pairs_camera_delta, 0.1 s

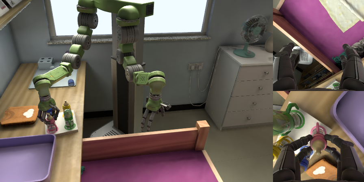R -515 169 1319, -4 84 54, -58 42 -70, 31, tips 18 -23 146, 18 23 146, -18 23 146, -18 -23 146. L 91 159 1206, -3 84 54, -58 43 -69, 126, tips 18 74 147, 18 -74 147, -18 -74 147, -18 74 147. Base. Camera 977, 3 -84 -54

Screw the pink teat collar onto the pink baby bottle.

R: position x=+0 y=+0 z=+1 rotation rx=+0.4 ry=+4.0 rz=+2.5 grip=-15 thumb thumb_x=-1 thumb_y=+9 thumb_z=-2 index index_x=+1 index_y=-14 index_z=-4 middle middle_x=+1 middle_y=-13 middle_z=-4 ring ring_x=+1 ring_y=+13 ring_z=-4 | L: position x=+0 y=+0 z=+0 | base forward=+0 left=+0 turn_left=+0.0
